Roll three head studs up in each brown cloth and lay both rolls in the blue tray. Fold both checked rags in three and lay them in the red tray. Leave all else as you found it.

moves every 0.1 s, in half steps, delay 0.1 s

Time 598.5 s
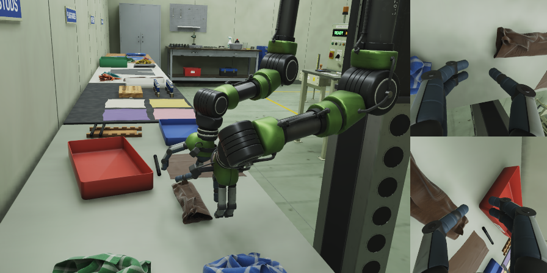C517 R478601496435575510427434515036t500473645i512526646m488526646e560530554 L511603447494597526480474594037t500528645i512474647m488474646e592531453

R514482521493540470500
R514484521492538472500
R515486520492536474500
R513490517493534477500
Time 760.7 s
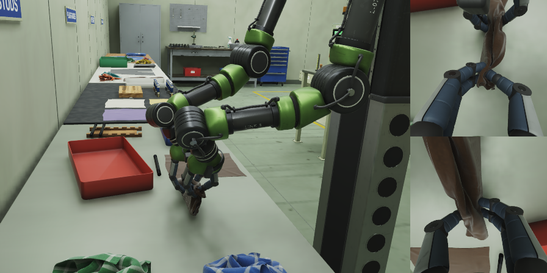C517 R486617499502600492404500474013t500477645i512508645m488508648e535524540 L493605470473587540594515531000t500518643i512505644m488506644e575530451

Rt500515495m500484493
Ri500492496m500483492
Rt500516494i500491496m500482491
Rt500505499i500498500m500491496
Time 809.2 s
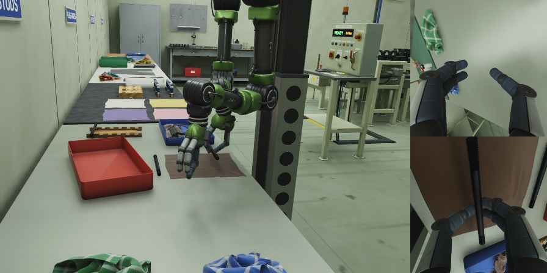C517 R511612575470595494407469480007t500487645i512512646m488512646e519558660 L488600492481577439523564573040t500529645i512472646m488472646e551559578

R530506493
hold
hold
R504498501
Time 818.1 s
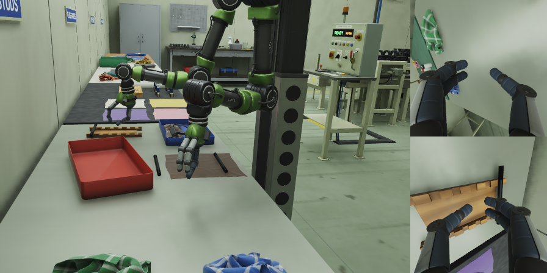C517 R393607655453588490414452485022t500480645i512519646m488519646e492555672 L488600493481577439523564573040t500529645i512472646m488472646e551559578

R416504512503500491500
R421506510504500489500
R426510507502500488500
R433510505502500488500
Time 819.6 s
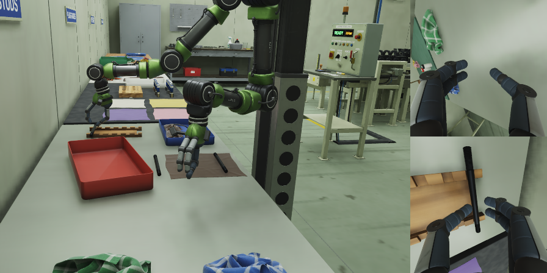C517 R370610657463593493409462483022t500480645i512519646m488519646e460537670 L488600493481577439523564573040t500529645i512472646m488472646e551559578

hold
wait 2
R500506500501500498500
R498514499502500494500
R496522499503500491500
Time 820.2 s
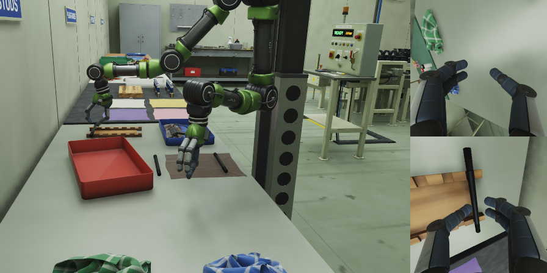C517 R370610657463593493409462483022t500480645i512519646m488519646e460537669 L488600493481577439523564573040t500529645i512472646m488472646e551559578

R496526499504500487500
R498528499502500488500
R500526500
R502522501501502496500
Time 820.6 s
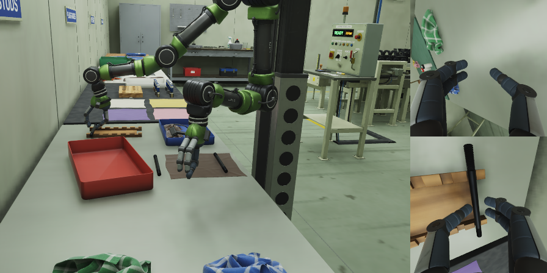C517 R369614657469595494407468483022t500480645i512519646m488519646e453531668 L488600493481577439523564573040t500529645i512472646m488472646e551559578

R502518501501502496500
R502512501
hold
R504502501
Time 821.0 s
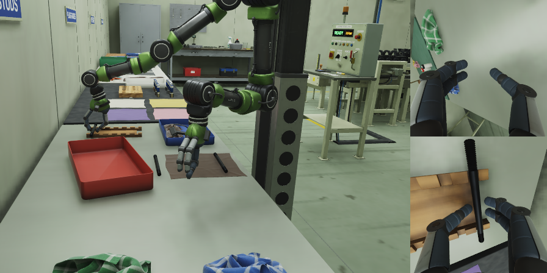C517 R369618657471596495406471483022t500480645i512519646m488519646e447524667 L488600493481577439523564573040t500529645i512472646m488472646e551559578

hold
R504498501
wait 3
Rt500504500i500496500m500495500
hold
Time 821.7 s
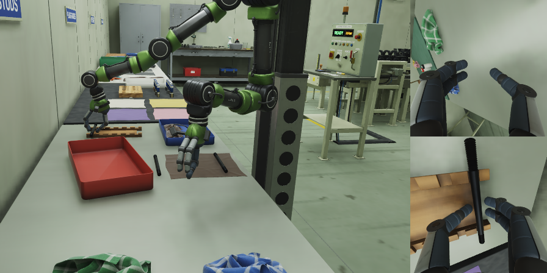C517 R369618657471596495406471483021t500480645i512519646m488519646e447523667 L488600493481577439523564573040t500529645i512472646m488472646e551559578

Rt500504500i500496500m500495500
Rt500504500i500496500m500495500
Rt500499500i500496500m500495500
Rt500499500i500496500m500499500
Rt500504498i500498499m500497498
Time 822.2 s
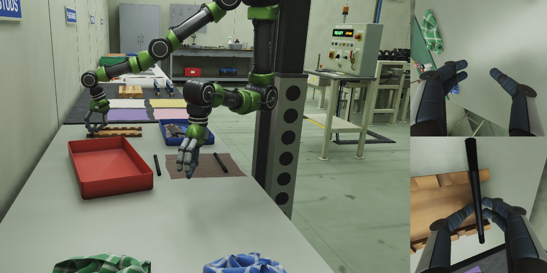C517 R369618657471596495406471483012t500483646i512513647m488513647e447523667 L488600493481577439523564573040t500529645i512472646m488472646e551559578

Rt500514495i500493497m500491496
Rt500521491i500487494m500486494
Rt500522489i500485493m500484493
Rt500520490m500483493
Ri500484493
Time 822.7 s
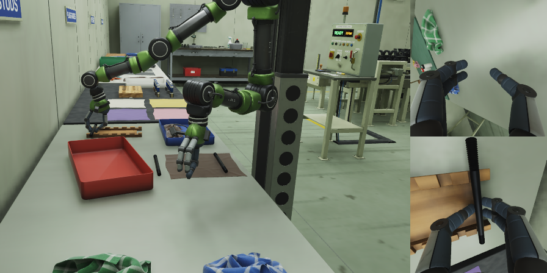C517 R369619657471596495406471483008t500487644i512512646m488512646e447523667 L488600493481577439523564573040t500529645i512472646m488472646e551559578

Rt500519491
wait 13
R504494501
hold
hold
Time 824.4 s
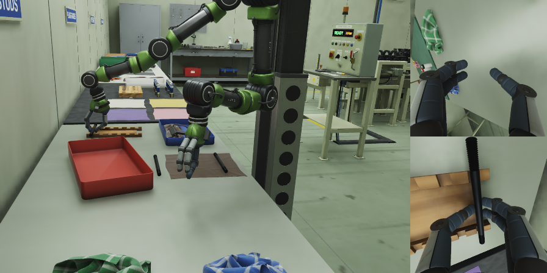C517 R369619657471596495406471483008t500487644i512512646m488512646e447524667 L488600493481577439523564573040t500529645i512472646m488472646e551559578

hold
hold
R504488499499498502500
R504480499499498504500
R506468500498498506500
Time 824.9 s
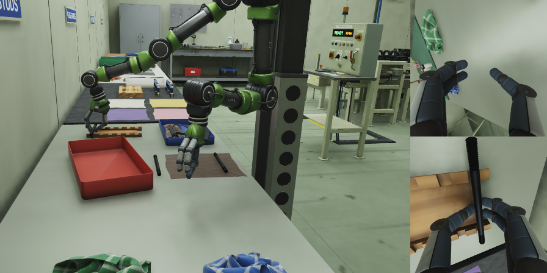C517 R369618657471596495406471483008t500487644i512512646m488512646e447524667 L488600493481577439523564573040t500529645i512472646m488472646e551559578

R506460502499500510500
R508456503498500512500
R512460502498500514500
R534466501498500514500
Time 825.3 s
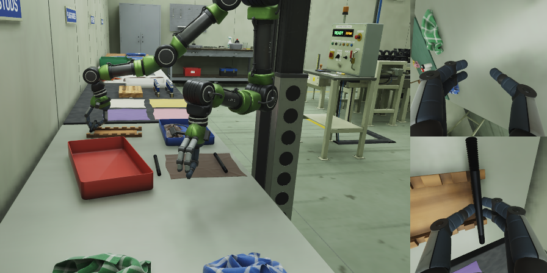C517 R369613657467594494407467483008t500487644i512512646m488512646e455532669 L488600493481577439523564573040t500529645i512472646m488472646e551559578

R557474500497500516500
R589478500497500516500t500518492i500483492m500482492
R610480498497500516500
R624484495497500516500
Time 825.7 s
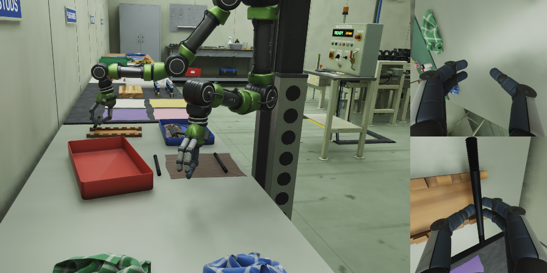C517 R376609657460591493410459483008t500487644i512512646m488512646e468544670 L488600493481577439523564573040t500529645i512472646m488472646e551559578

R627488491498498514500
R625492484498498512500
R624494476
R624494463
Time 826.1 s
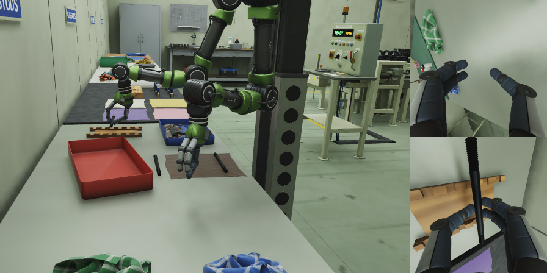C517 R395607656453588491414452484008t500486644i512512646m488512646e491555672 L488600493481577439523564573040t500529645i512472646m488472646e551559578

R628496452499498502500
R631496442499498502500
R633498434
R633498428499498504500
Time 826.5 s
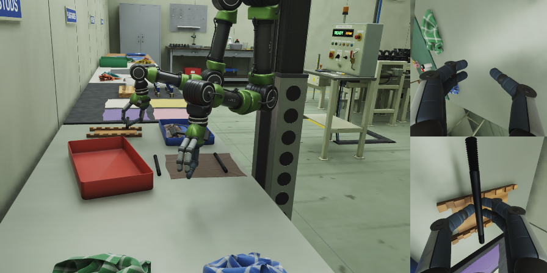C517 R417607647451587491415450483008t500486644i512512646m488512646e513559675 L488600493481577439523564573040t500529645i512472646m488472646e551559578

R631498423
R625498421
R621498420
R616498418
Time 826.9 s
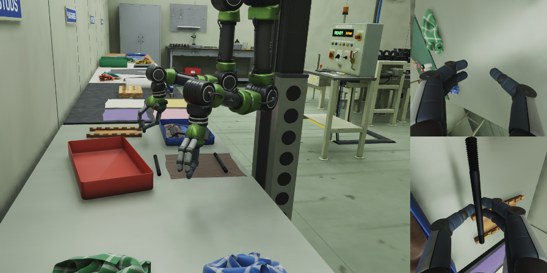C517 R437606635450586491416449483008t500486644i512512646m488512646e525559681 L488600493481577439523564573040t500529645i512472646m488472646e551559578

R611498412499500497500
R609500405499500496500
R607502399500500494500
R605502392501498492500
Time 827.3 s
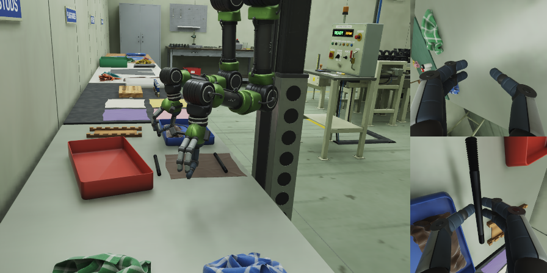C517 R452606624450586491416449483008t500486644i512512646m488512646e527559684 L488600493481577439523564573040t500529645i512472646m488472646e551559578

R603502387
R600504388498498493500
R598504389498500493500
R596504395501500492500
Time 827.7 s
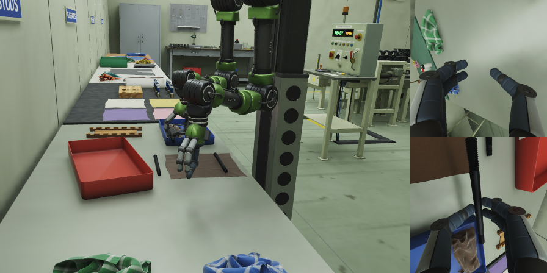C517 R467607607453588491414452482008t500486644i512512646m488512646e523559682 L488600493481577439523564573040t500529645i512472646m488472646e551559578

R593504402501500492500
R590506412501500490500
R586506423500500487500
R583508433501500485500
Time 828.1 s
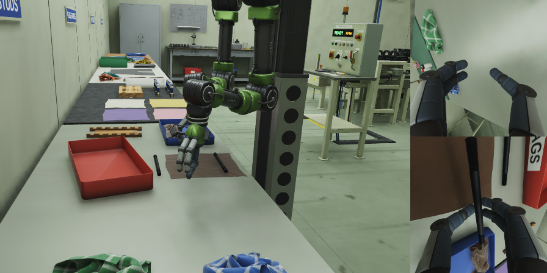C517 R484609590457590492412456482008t500486644i512512646m488512646e518559672 L488600493481577439523564573040t500529645i512472646m488472646e551559578

R581510438502500482500
R577512445502500480500
R575514451502500480500
R571516456503500478500
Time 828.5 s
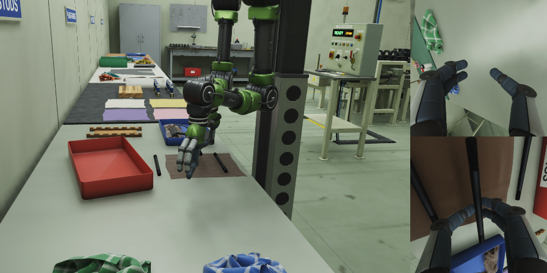C517 R496611580465593493408464482008t500486644i512512646m488512646e517559664 L488600493481577439523564573040t500529645i512472646m488472646e551559578

R568518461504500480500
R559518469504500482500
R545514477502500486500
R531508489501500490500
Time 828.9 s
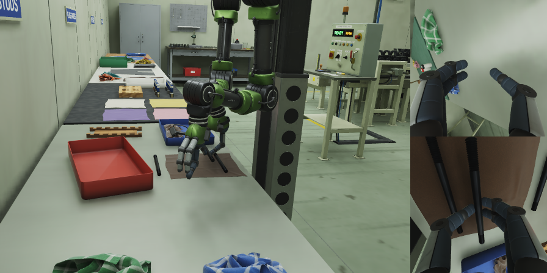C517 R505613574474596495406473481008t500486644i512512646m488512646e517558659 L488600492481577439523564573040t500529645i512472646m488472646e551559578

hold
hold
hold
hold
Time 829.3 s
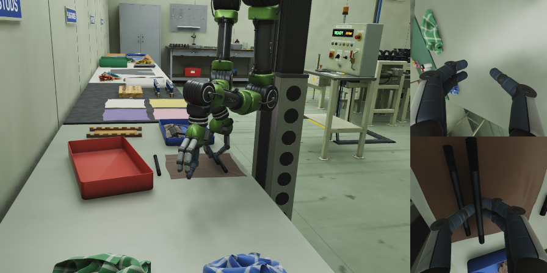C517 R509615572478597496404478481008t500486644i512512646m488512646e517557657 L488600492481577439523564573040t500529645i512472646m488472646e551559578

hold
hold
R499500502
hold
R499500504
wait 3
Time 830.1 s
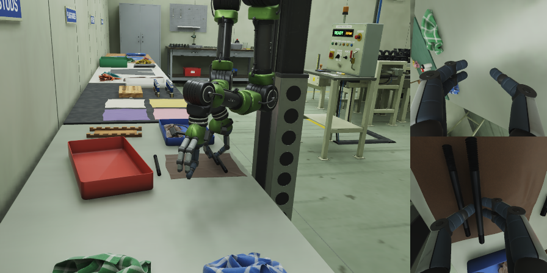C517 R509615573478597496404478481008t500486644i512512646m488512646e517557657 L488600492481577439523564573040t500529645i512472646m488472646e551559578

R500500500501500496500
R500504500500500494500
R498508499502500488500
R500510500503500484500
R498510499504500480500
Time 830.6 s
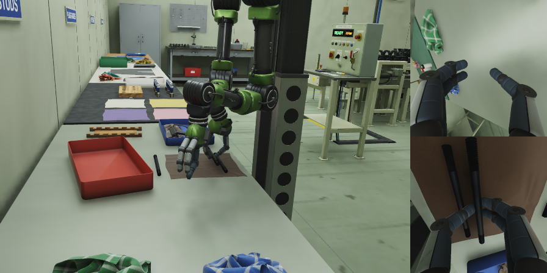C517 R509616572481598496404480481008t500486644i512512646m488512646e517557656 L488600492481577439523564573040t500529645i512472646m488472646e551559578

R500510500502500480500
R498512499501500484500
R499512502502500486500
R499512502501500490500
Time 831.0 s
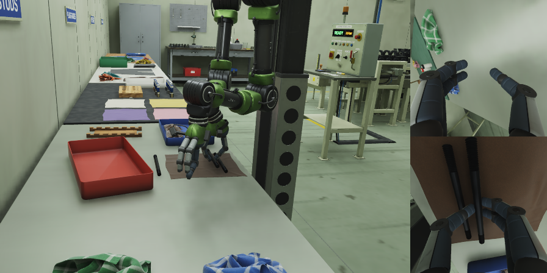C517 R508618572491600498402491481008t500486644i512512646m488512646e515556654 L488600492481577439523564573040t500529645i512472646m488472646e551559578

R501510503501500490500
R501508503501500492500
R501506503
R501504503501500496500
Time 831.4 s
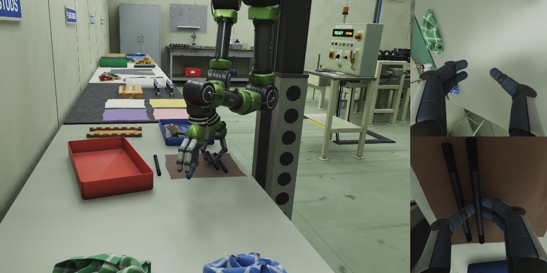C517 R508620572497600499402497481008t500486644i512512646m488512646e514556653 L488600492481577439523564573040t500529645i512472646m488472646e551559578

hold
hold
R501498503
hold
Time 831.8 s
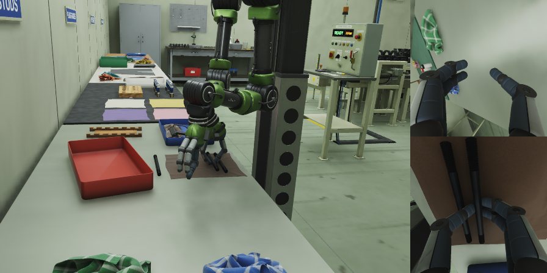C517 R508621572498600500402498480008t500486644i512512646m488512646e514556652 L488600492481577439523564573040t500529645i512472646m488472646e551559578

hold
Rt500509496i500491496m500491496
Rt500499500i500499500m500499500
Rt500499500i500501500m500501500
Rt500499500i500502500m500502500
hold
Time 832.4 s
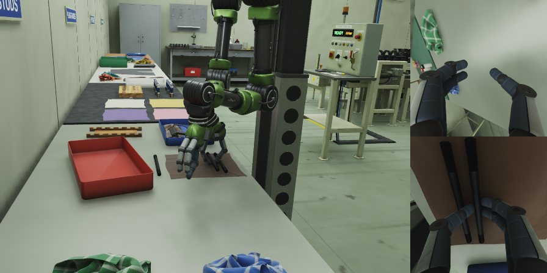C517 R508621572498600500402498480011t500484645i512513646m488513647e514556652 L488600492481577439523564573040t500529645i512472646m488472646e551559578

Ri500501500
hold
R501500503i500501500m500502500
hold
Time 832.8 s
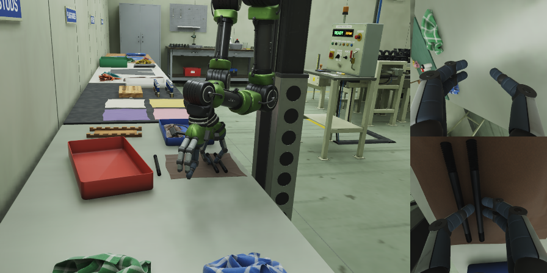C517 R508621572498600500402498480013t500484645i512514646m488514646e514556652 L488600492481577439523564573040t500529645i512472646m488472646e551559578

Ri500501500m500502500
Ri500501500
hold
hold
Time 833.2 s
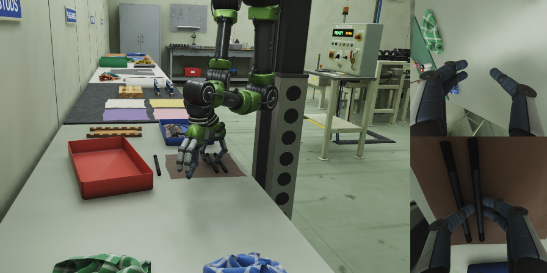C517 R508621572498600500402498480014t500484645i512515646m488516647e514556652 L488600492481577439523564573040t500529645i512472646m488472646e551559578

hold
R501492503499500502500
R503484503498500506500
R503476503497500509500t500499500
